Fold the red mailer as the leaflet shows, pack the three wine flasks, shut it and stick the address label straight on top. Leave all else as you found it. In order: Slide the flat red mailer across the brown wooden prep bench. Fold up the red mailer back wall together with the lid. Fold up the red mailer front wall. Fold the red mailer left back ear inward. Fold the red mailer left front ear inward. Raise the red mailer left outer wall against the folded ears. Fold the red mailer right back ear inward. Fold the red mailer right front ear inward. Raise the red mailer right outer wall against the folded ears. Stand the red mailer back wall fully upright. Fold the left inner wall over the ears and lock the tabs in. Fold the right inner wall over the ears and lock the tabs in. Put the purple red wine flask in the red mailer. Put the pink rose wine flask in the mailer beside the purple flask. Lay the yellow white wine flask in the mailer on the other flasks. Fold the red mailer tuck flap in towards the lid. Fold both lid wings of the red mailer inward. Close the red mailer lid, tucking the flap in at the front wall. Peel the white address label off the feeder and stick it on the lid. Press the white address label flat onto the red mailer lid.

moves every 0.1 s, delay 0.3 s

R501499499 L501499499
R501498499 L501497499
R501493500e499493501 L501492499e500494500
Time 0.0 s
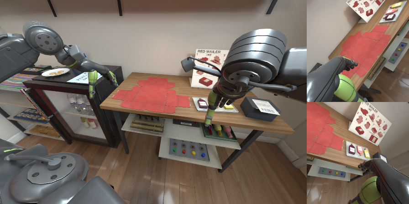C537 R549563317500600499556501583096t515488623i521606624m504606625r487607622l472604602e598528255 L447559348500600499444499417096t515512623i521394624m504394625r487393622l472396602e381539283 E533537

R501486500e499486501 L501486500e500486500
R501480499e499481501 L501481500e500481499
R501477499e499479500 L501477499e500480501
R501474499e498477500 L501473499e501479502
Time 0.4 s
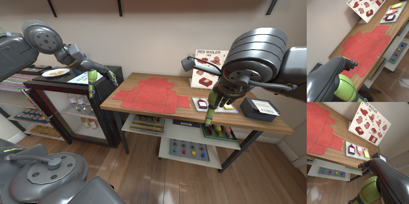C537 R549562317500600499556501583096t515488623i521606624m504606625r487607622l472604602e598528255 L447558348500600499444499417096t515512623i521394624m504394625r487393622l472396602e381539283 E533537

R500477500e499479501 L501477500e500480501
R500479500e499479501 L501478500e500480500
R501479499e499479500 L501478499e500480500
R501480499e500481500 L501480499e500481499
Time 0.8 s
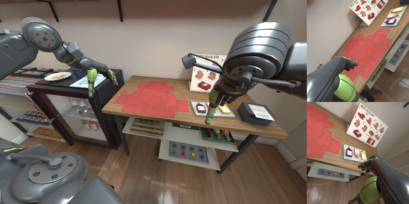C537 R549561317500600499556501583096t515488623i521606624m504606625r487607622l472604602e598527255 L447557348500600499444499417096t515512623i521394624m504394625r487393622l472396602e381538283 E533537

R501480499e499481501 L501480499e500482500
R501482499e500481501 L501481499e500481499
R501480499e499480501 L501479499e500480499
R501480499e499480501 L500479499e500481500
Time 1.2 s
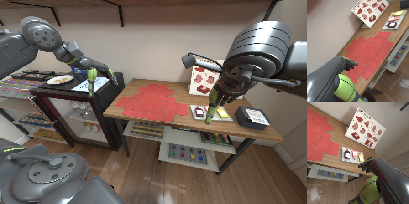C537 R549561317500600499556501583096t515488623i521606624m504606625r487607622l472604602e598527255 L447557348500600499444499417096t515512623i521394624m504394625r487393622l472396602e381538283 E533537

R501479499e499480501 L500479499e500481500
R500480499e499480501 L501480499e500480499
R500480499e499480501 L501480499e500480499
R501481499e500481501 L501481499e500481499
